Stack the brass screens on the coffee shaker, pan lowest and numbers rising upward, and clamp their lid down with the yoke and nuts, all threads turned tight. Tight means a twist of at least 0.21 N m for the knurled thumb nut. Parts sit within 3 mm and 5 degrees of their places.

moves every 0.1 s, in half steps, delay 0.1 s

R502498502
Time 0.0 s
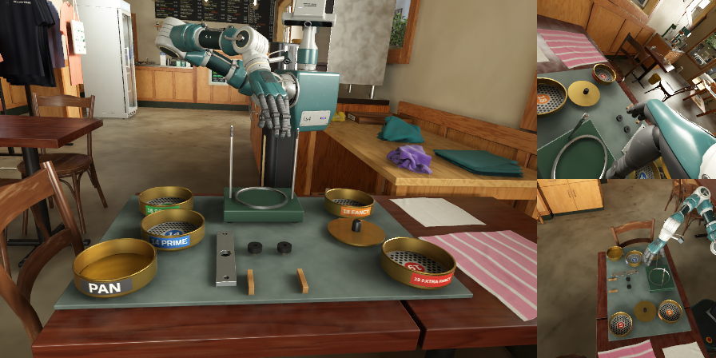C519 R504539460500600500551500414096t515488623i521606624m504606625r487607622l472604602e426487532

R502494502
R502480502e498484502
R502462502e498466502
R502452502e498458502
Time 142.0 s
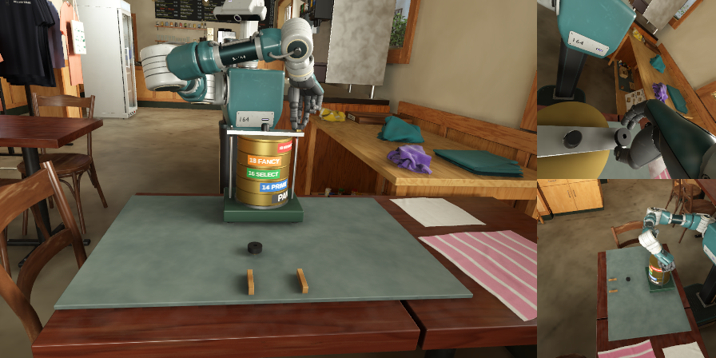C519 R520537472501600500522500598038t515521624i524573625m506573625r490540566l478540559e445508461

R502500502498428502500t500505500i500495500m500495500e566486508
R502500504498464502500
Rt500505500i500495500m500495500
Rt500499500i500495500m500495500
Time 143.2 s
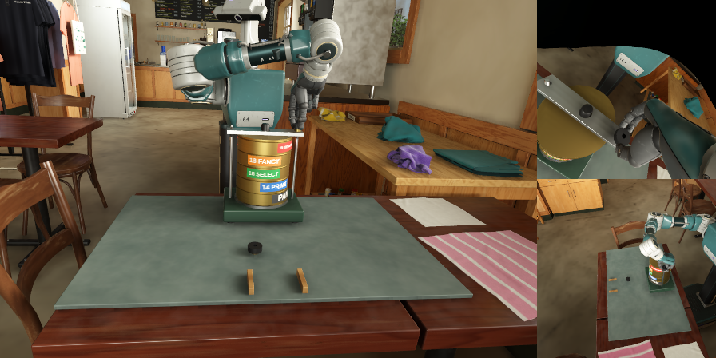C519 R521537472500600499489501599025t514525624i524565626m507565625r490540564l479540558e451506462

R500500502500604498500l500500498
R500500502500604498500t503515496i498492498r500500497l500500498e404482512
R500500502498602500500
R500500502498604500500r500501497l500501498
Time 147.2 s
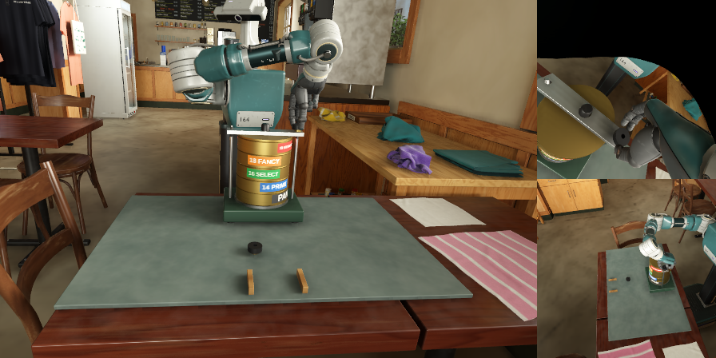C519 R521537472501600500479500598031t515524625i524570626m507568625r490540566l479539559e453507462

Ri500493500
Ri500494500m500499500
Rt500505499i500498499m500498499
R502502500498526500500t501511498i499497499m500496498r500500498l500500499
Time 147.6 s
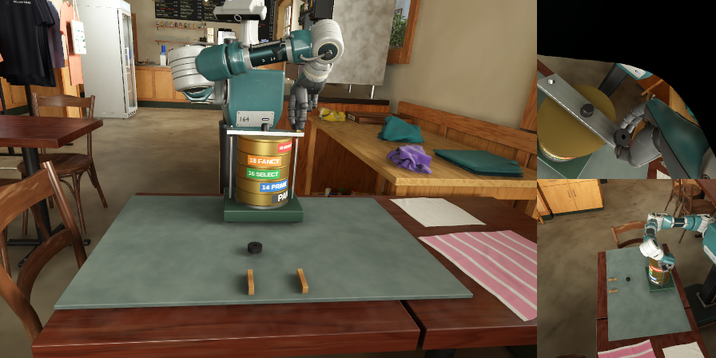C519 R520537472500600500479500598028t515522625i524564626m507565626r490540566l479539559e453507462

R502502502498568500500t501516496i499495498m499493497r500500497l500500497e440494496
R500500502500594500500t501512497m499494498l501500497
R500500502500602500500t502512497i499493498m499493498r500500497
R500500502500604500500t503513497i499493498r500500497l501501498e402486509
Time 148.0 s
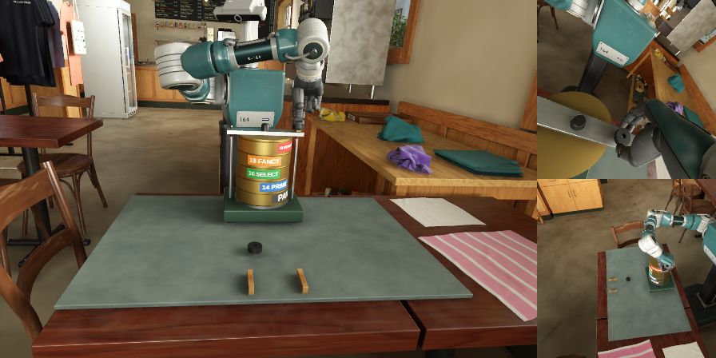C519 R521537472500600499520501598025t513525624i524565626m506565625r490540564l479539557e443506462

R500500502498604500500t504515497i499492498m500492497l500500498
R498500502498604498500r500500497l500500498
R498500502498604498500l500500498e421456532
R498500502498600500500r500501497l500501498
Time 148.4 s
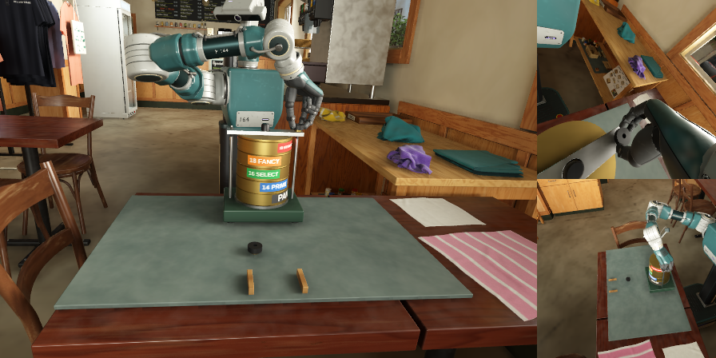C519 R521537472499600500582501557024t514526624i524565626m506565625r490540561l479540554e424502465

R498500502498596500500e459430541
R498500502498594500500
R498500502498594500500t503513497i498490497m500491497r500501498l500501498
R498500502498592500500
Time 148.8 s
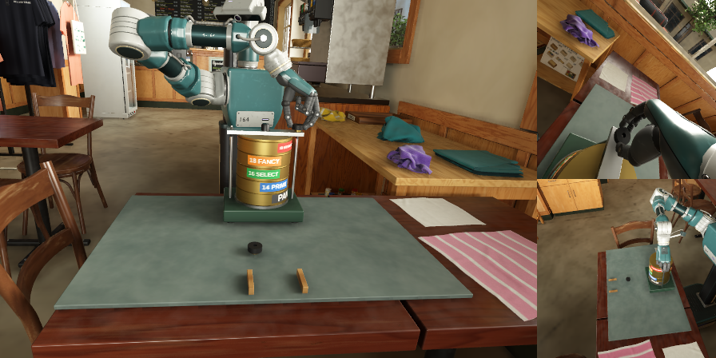C519 R521537472499600500599501488024t515527624i525566626m506566626r490541558l478541552e415487473

R498500502498592500500e537416545
R498500502498594500500
R498498504498598502500r500501499
R498498502498602502500e593430544
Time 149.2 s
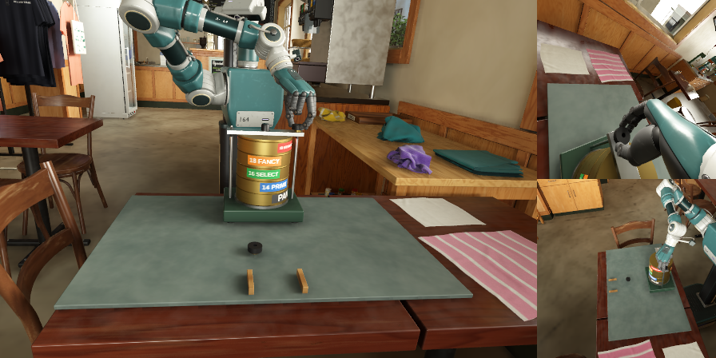C519 R521537472500600501570501429024t516527624i524566626m506565626r490542557l478541551e422470482

R498498502496604502500
R498496502496600502500t501511498i498492498m500494498
R498498502498562502500t500504499i499497499m500498499e563478528
R498498502498518502500t499500500i500501500m500501500
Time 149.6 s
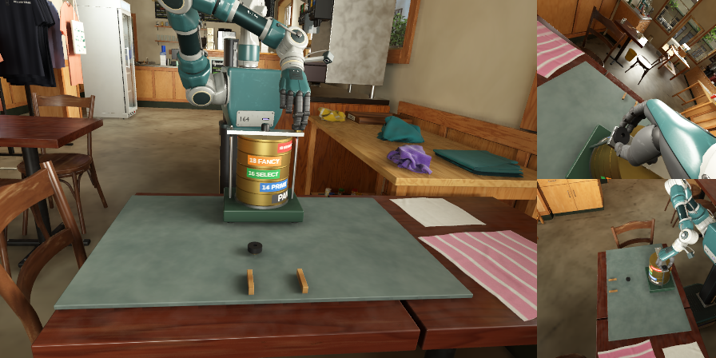C519 R521537472501600501503501400025t516526625i524566626m506565625r490542556l478541551e442458491

Rt500499500i500502500m500502500
R498500502500498500500t500499500i500502500m500503500
Rt500499500i500502500m500503500
R502500502t500496499i500506500m500506500r500499501l500500501
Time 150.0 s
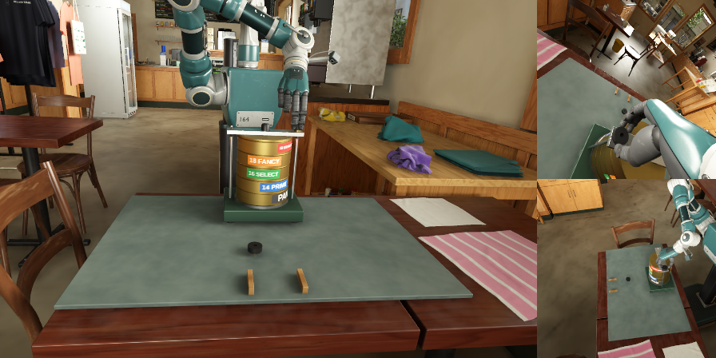C519 R520537472500600500495500400029t516523625i524568626m506566625r490542556l478541551e444457493

Rt499490499i500510500m500510500r500499504l501498503
Rl501498505
R504500504t499496500i499504500r500499507l500499503
R504500506l500499502
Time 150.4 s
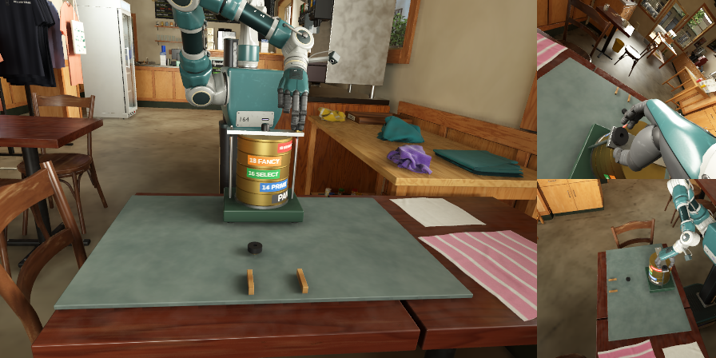C519 R520537472500600500495501400046t515516624i524577626m506576626r490541559l479540553e444457493

Rr500499505l500500503
Rt500501500r500500502
Rt500501500r500500502l500500503
hold
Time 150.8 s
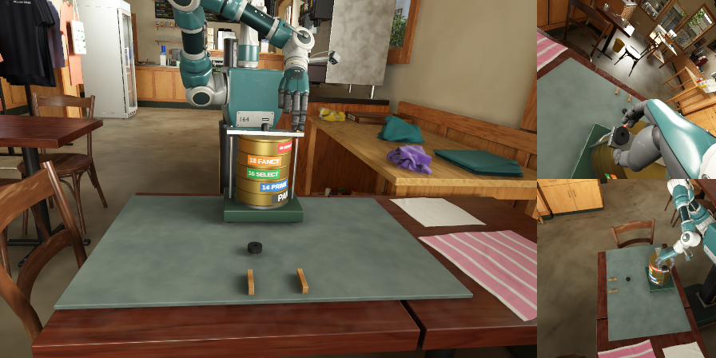C519 R521537472500600501495501400047t515516624i524577626m506578626r490540565l478539557e445457493

R502498502500490500500l500500502
R502500502500468500500l501500501
R500500502500450500500
R500500502500444500500
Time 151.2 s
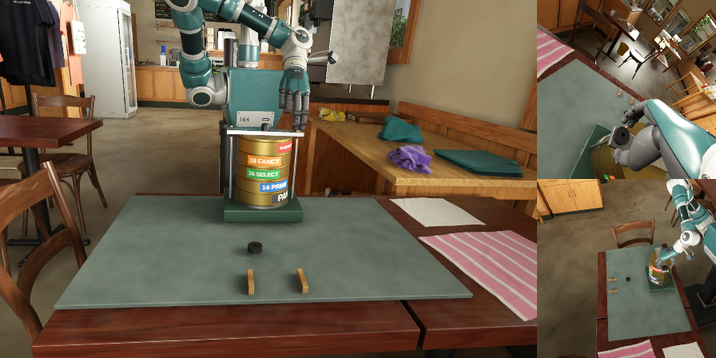C519 R521537472500600501510501401047t515516624i524577626m506578626r490540566l479539559e439459490

R502490502500454500500
R502470502500476500500e468504501
R500458498500490500500t500499500i500501500m500501500
R494456484500488500500
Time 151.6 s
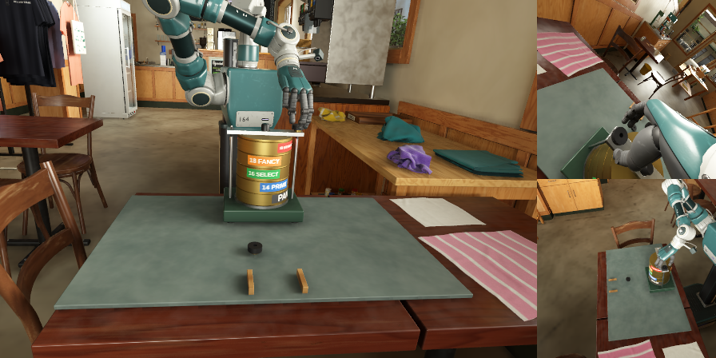C519 R521534472500600501536501407047t515516624i524577626m506578626r490540566l479539559e432462488

R485472464500480500500
R477494445500472500500
R474510435502466500500
R472516433502464500500e445554473
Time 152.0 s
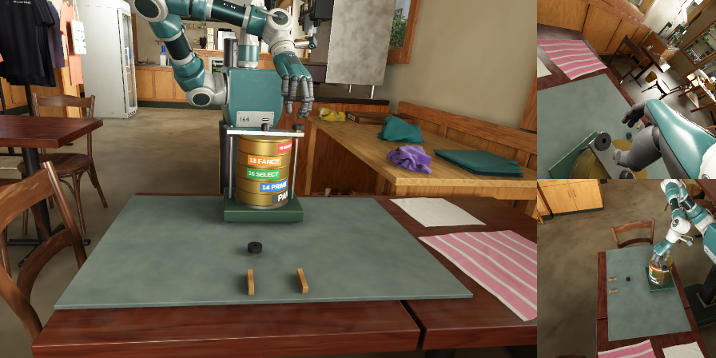C519 R518528464500600500549500413048t515515624i524578626m506578626r490540566l479539559e423466486

R472520435500464500500
R474526435498464500500
R474540433498464500500
R474554433500464500500
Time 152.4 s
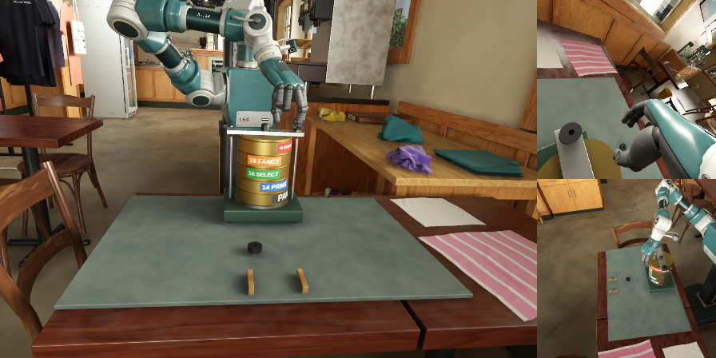C519 R511533449500600501570501429048t515515624i524578626m506578626r490540566l479539559e412478480

R476566437500466500500
R477576443500468500500e483564476
R477582447498470500500e489562478
R479586449498472500500e493564480
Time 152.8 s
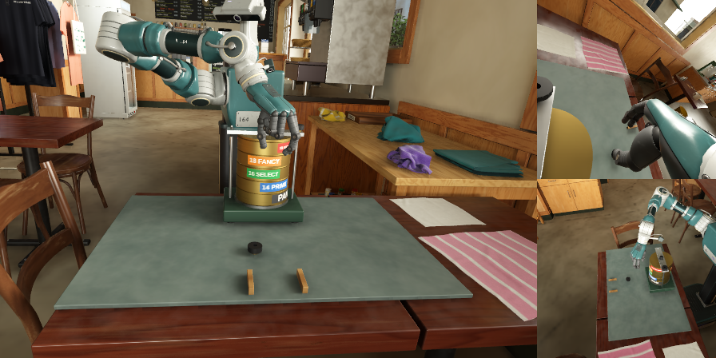C519 R505549434499600501587501451048t515515624i524578626m506578626r490540566l479539559e407496473

R479588451500472500500e499566480
R481588452500472500500
R481584454498474498500
R481582456498476500500
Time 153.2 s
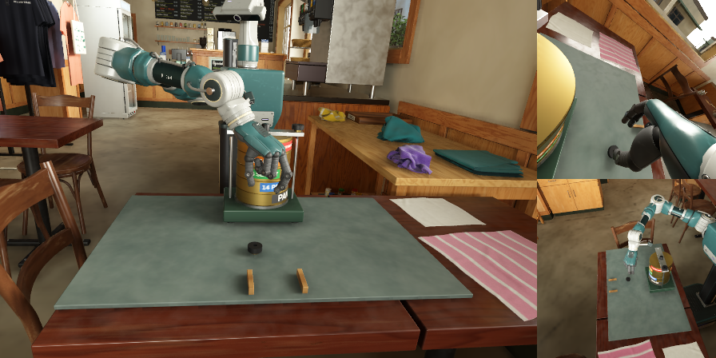C519 R501566424499600501595501468048t515515624i524578626m506578626r490540566l479539559e407507469

R483570462498478500500
R491550474500482500500
R494530484500490500500e512520494
hold
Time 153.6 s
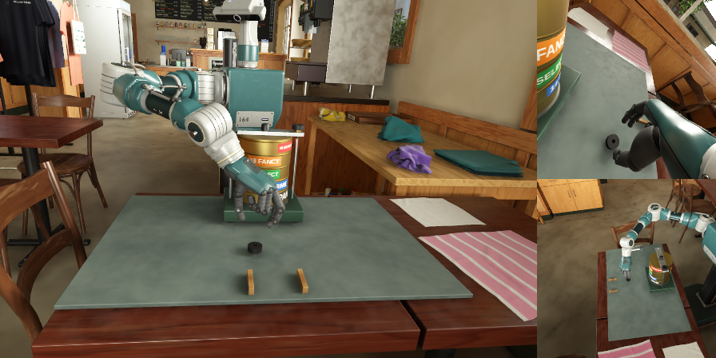C519 R497581415499600501599501483048t515515624i524578626m506578626r490540566l479539559e410519466

hold
hold
hold
hold
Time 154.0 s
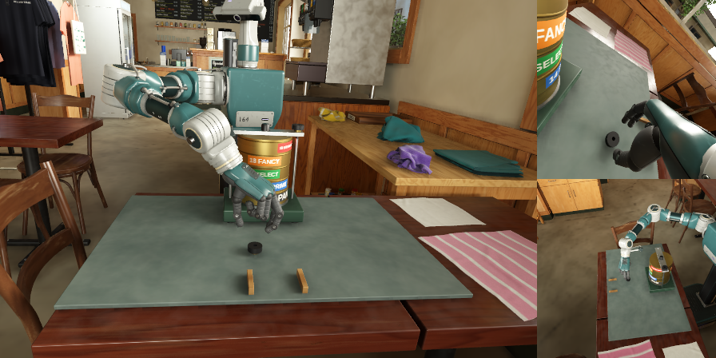C519 R497583414499600500599501484048t515515624i524578626m506578626r490540566l479539559e411519466

hold
R500498502
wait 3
R504518502
R506536500498500500500
R506542500
R504538502t500503500i500496500m500497500
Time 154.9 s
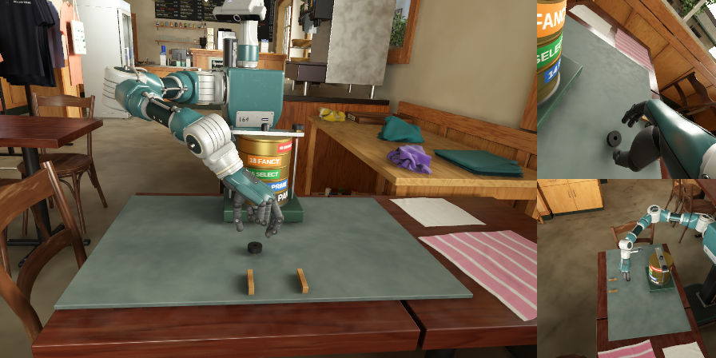C519 R497587414500600500599500484048t515515624i524578626m506578626r490540566l479539559e411521466

R502534502t500505500i500494500m500495500
R502530502t500505500i500494500m500495500
R502516502t500505500i500493500m500494500
Rt500504500i500493500m500494500
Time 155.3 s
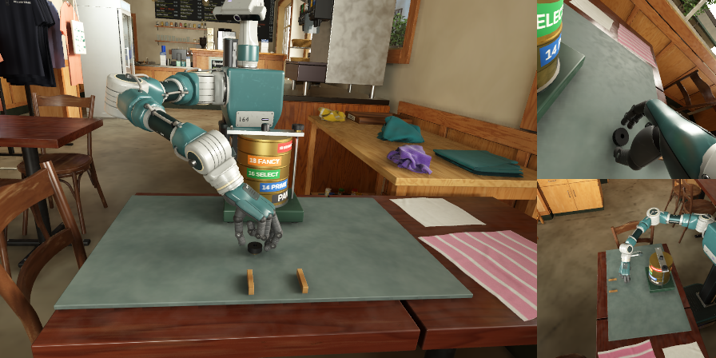C519 R498594413500600500599500484040t515519624i524573626m506574626r490540566l479539559e412526465

Rt500504500i500493500m500494500
Rt500504500i500493500m500494500
Rt500504500i500493500m500494500
Rt500499500i500498499m500494500
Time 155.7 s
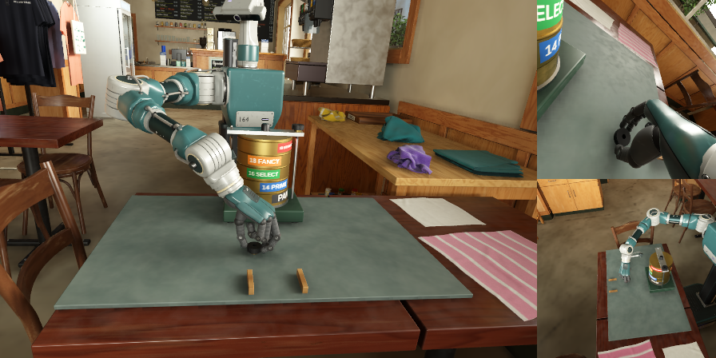C519 R498595413500600500599500484028t515523624i524565626m506567626r490540566l479539559e412526465

Rt500501500i500497499m500499500
Rt501508498i499495498m500498498r500500499
Rt501515497i499493498m500497498r500500497l500500498
Rt501514497
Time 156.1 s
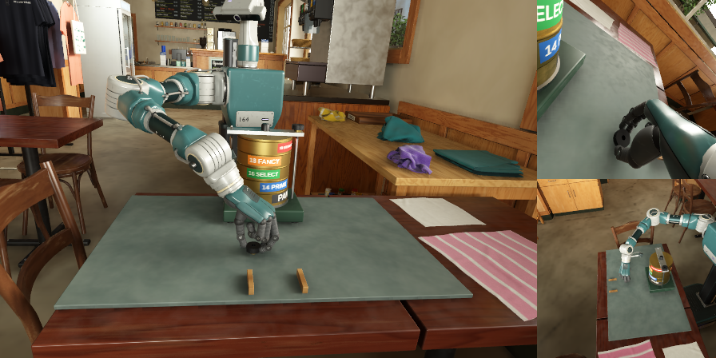C519 R498595413500600500599500484027t515522625i524563626m506564626r490540566l479539559e412526465

Ri499493498r500500497l501500497
R500496504m499495498r500500497
R500478504i499492498l501501498
R502460502r500500497l500500498e498480500
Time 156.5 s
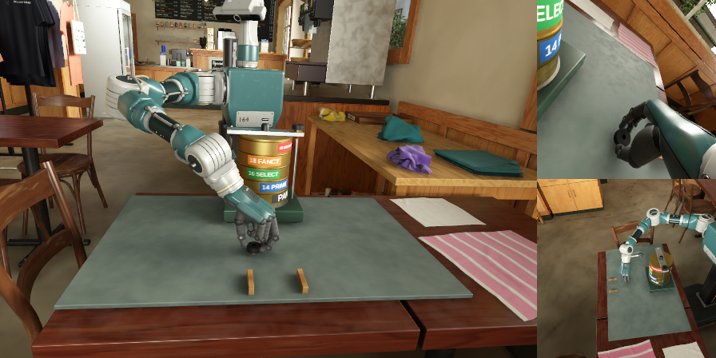C519 R498595414500600500599500484025t515524624i524563626m506564625r490540562l479539556e412526465

R502448506500498500500t502513497r500500497l500500498e494474504
R498444512500496500500l500500498e492474504
R491436526500492500500r500501497l500501498e480474509
R487424542500490500500l500501498e466470517
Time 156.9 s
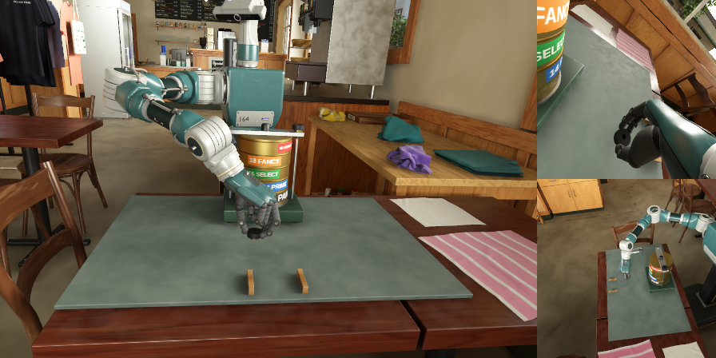C519 R497585414500600500599500486025t515524624i525563626m506564625r491540559l479540554e411521466

R483416554500486500500t502514497i498491497m500494498r499501498e464468519
R483412558500484500500t502515496r499501499l500501499e465466521
R482410560502484500500l500501499e465470523
R482408560502484500500r500501499e467472523
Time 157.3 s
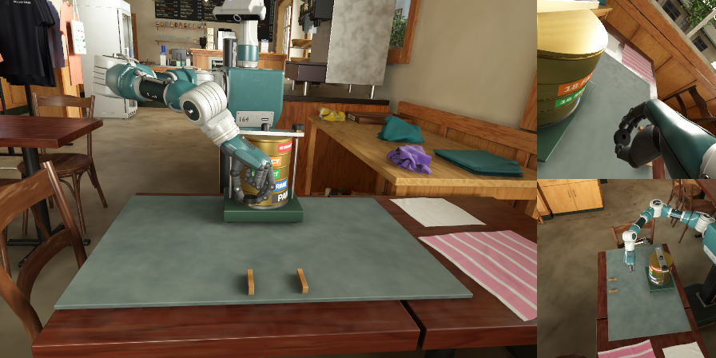C519 R493565426500600499600500497024t515524624i524563626m506564625r490541557l479541552e401512471

R480408560502484500500r500501499e473470521
R480410560502484500500e477468521
R480412564500482500500
R480414568500482502500
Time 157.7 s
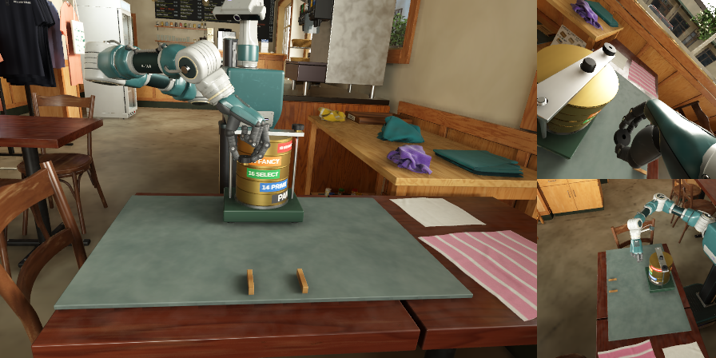C519 R489548437500600499600500507024t515524624i524563626m506564625r490542556l478542551e396506475

R476422573502480502500
R474434581502478500500
R472448585502476500500e471488527
R472458583502476500500
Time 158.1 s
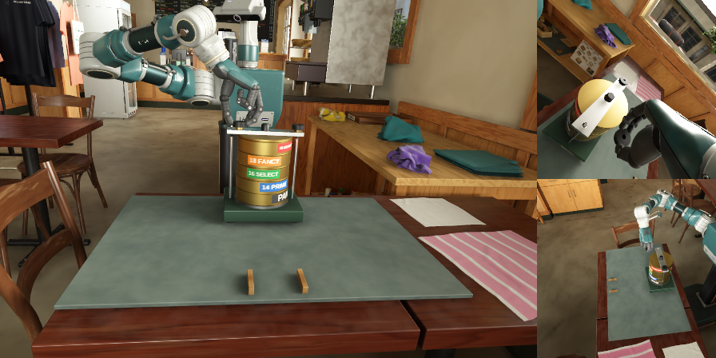C519 R484532452500600499598500522024t515524624i524563626m506564625r490542556l478542551e391503481

R478472569502480500500
R487484548502486500500
R493494526
R500498510
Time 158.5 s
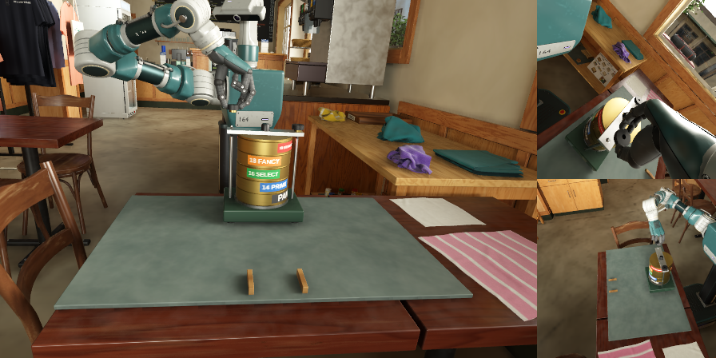C519 R478525467501600499593500536024t515524624i524563626m506564625r490542556l478542551e386502485

hold
hold
R500520500502498502500
R500538500
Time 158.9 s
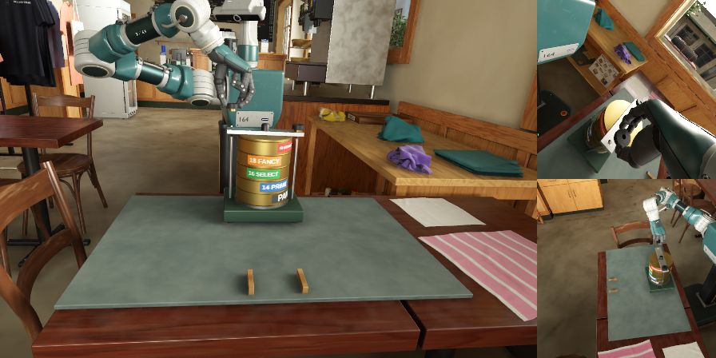C519 R478525467500600500593500536024t515524624i524563626m506564625r490542556l478542551e386502485

R500540500502500502500
R502530500t501515497i498490497r500501500
R502524502
R502520502
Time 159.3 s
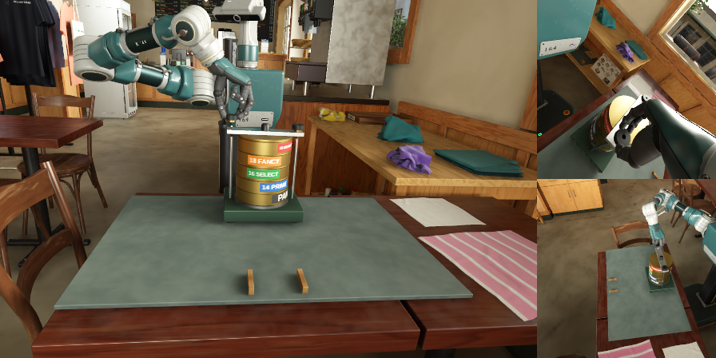C519 R478533467499600501593500536024t515524624i524563626m506564625r490542556l478542551e385505485

R502512502
hold
hold
R500500500498512500500e490496512
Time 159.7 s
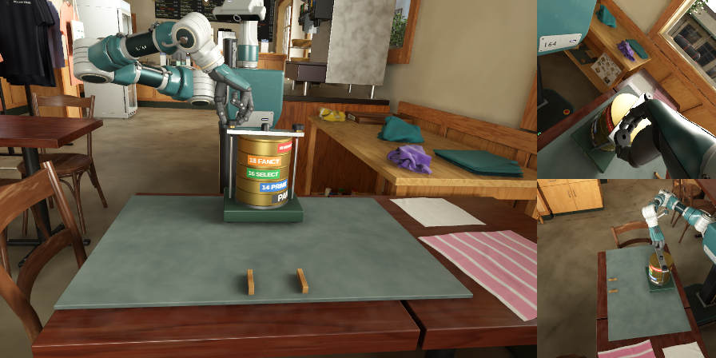C519 R478536467499600501593500536024t515524624i524563626m506564625r490543556l478542551e385506485

R498502498498528500500
R498502498498558500500
R498502498498584502500
R498502498498596502500e467490539
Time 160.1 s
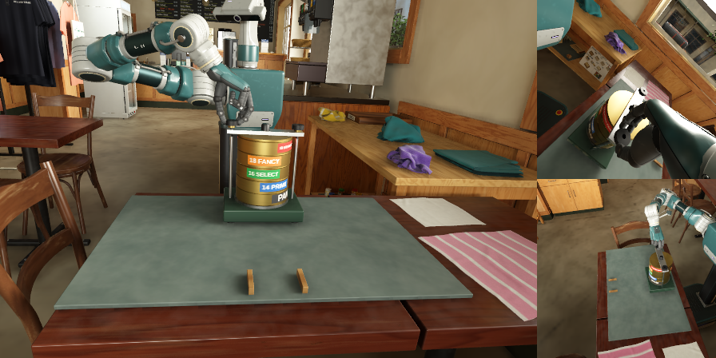C519 R478536466499600501600501507024t515525624i524563626m506564625r490543556l478542551e380506490

R498502500498600500500
R498502500498600500500
R498502500500600502500
R498502502500600502500e530450489
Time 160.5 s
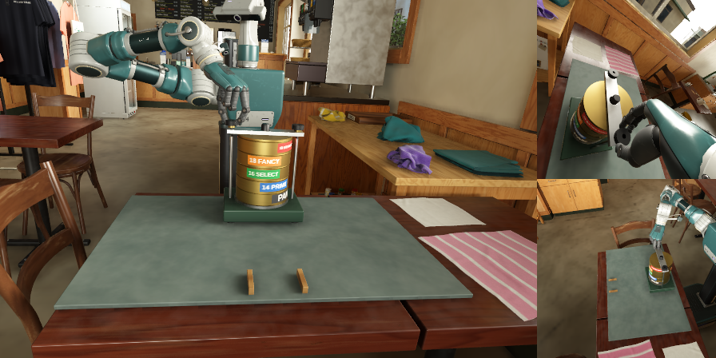C519 R478536466500600501584501446024t515525624i524564626m506564625r490543556l478542551e378502494

R498502502498600502500
R498502502498602502500e565426476
R498502502498602504500
R498500502498600504500
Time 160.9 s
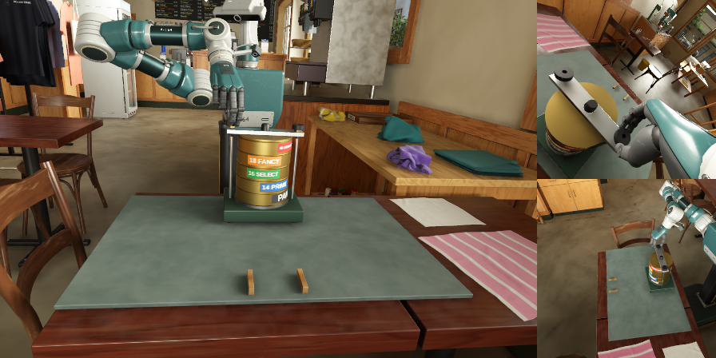C519 R478536466501600502527501404024t515525624i524564626m506564625r490543556l478542551e387490490

R498500502498592504500t500511498i498492498m500496499e587438478
R498500504498556502500t500504499i499497499m500499499
R498500504500508502500t501500500i500501500m500501500
R498502504502456500500t501499500i500502500m500501500
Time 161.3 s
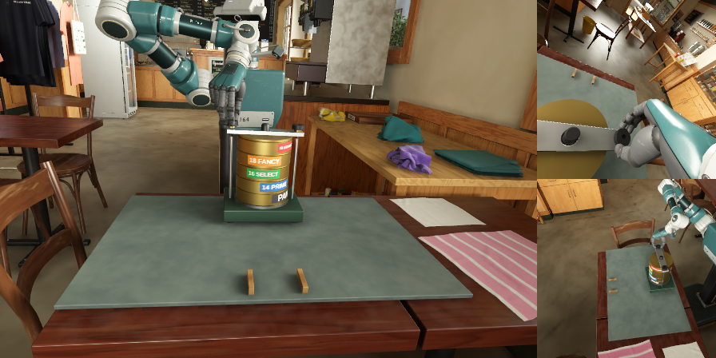C519 R478536466501600500467501406025t514524625i524563626m506564625r490543556l478542551e403477486

R500502504502416500500t500499500i500502500m500502500e420558518
R500502504500396500500t499498500i500502500m500503500
R504500504500392500500t499495500i500506500m500507500r500499501l500499501
R506500502500394498500t500497500i500508499r500498504l501498503e425578532
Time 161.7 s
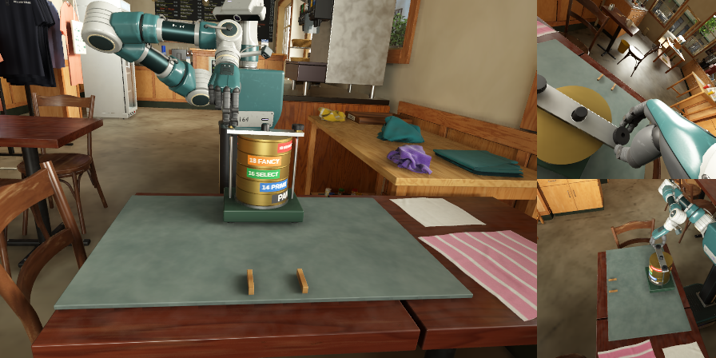C519 R477536466500600502516502401030t515522625i524567626m506566625r490543556l478542551e390487489

R506498502500396498500t500499500i499507499l500498505
R502498502498398498500t500501500i500502499r500499507l500500504
R502498500498400496500i500499500l500500502
R502496500500400496500r500499504l500500502
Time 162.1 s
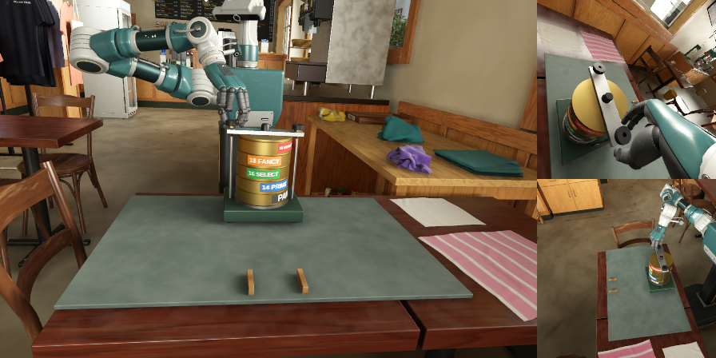C519 R477537466498600501580502440039t515520625i524575625m506572625r490541561l478540555e378501493

R504496502500396498500r500500502
R504498502500394498500r500500502l500500502
R504498502500394498500
R502498502500396498500l501500502
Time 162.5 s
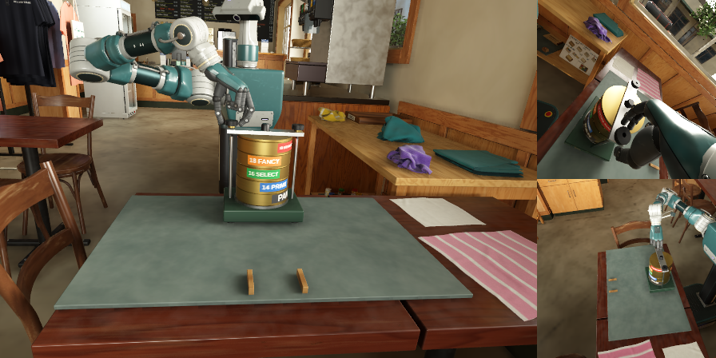C519 R477536466499600500598501521038t515520625i524573625m506572625r490540565l478540558e384507485

R502498502502396498500e563500446
R502500502502394500500
R502500502500394500500e579492448
R502500502500394500500
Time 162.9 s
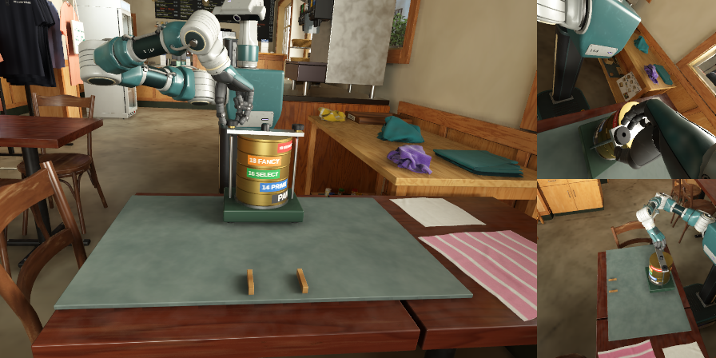C519 R477536466500600500563500578038t515520625i524573625m506572625r490540566l479540559e394507477

R500498504498396502500t500502500i500498500m500499500e577490462
R502498502498424502500t500506500i500495500m500495500
R502498502500462502500i500495500
R500500502500488502500t500506500i500495500m500495500
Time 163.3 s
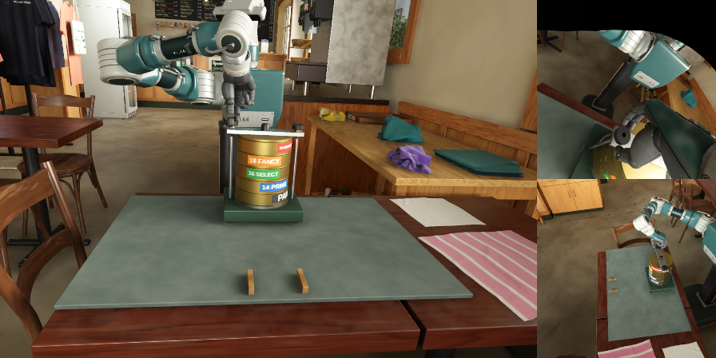C519 R478536466501600500497500600034t515522625i524571625m506571625r490540566l479540559e409505469

Rt500505500i500499500m500495500
Rt500501500i500498500m501500500
Rt501506498i499496499m500498499r500500499
R500500502t501511497i499494498m500496498r500500497l500500497
R500500502498532500500t501510497m500495498
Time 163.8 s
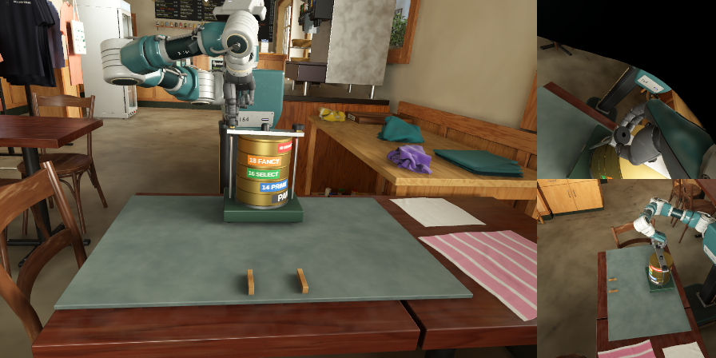C519 R478536466500600500492500600027t515526625i524569626m506568626r490540566l479540559e411506468

R500500502498574500500t501510497i499493498m500494498r500500497e443500527
R500500502500600500500t501510498i499493499r500500497l501501498
R500500502500606500500t502512497m500493498l501501498e421502546
R502500502500608500500t503513497i499492499r500500497l501501498
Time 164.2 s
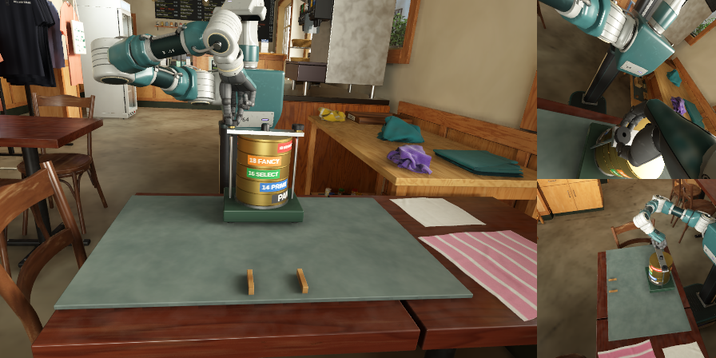C519 R477536466500600499536501593025t514527624i524568625m506567625r490540562l479540556e401506473

R502500502498608500500t503514497i499492498m500493498r500500497l500500498
R500500502498608500500l500500498e426502562
R500500502498608500500r500501497l500500498
R502500502498606500500
